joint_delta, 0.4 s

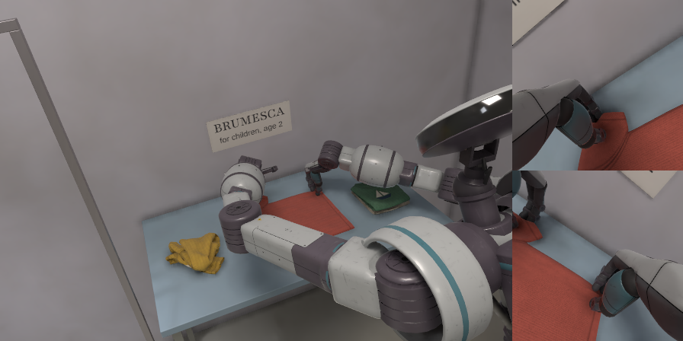R joints 84 23 -55 77 27 -75 49, 928 -99 22, 0 0 -100, 99 -11 0, 16, tips 22 38 154, 30 73 155, 6 76 155. L joints 107 23 -90 52 65 -47 33, 1027 151 21, -1 1 -100, -100 10 1, 23, tips 21 -35 153, 30 -77 155, 6 -80 154. Torso joints 421. Base. Camera -309 608 1030, 80 -29 -53, -42 -90 -13

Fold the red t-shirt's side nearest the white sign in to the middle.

R497502500508499496503484t500509500i500490500m500492500 L498508499515493499510487t500493500i500509500m500506500 B500500500
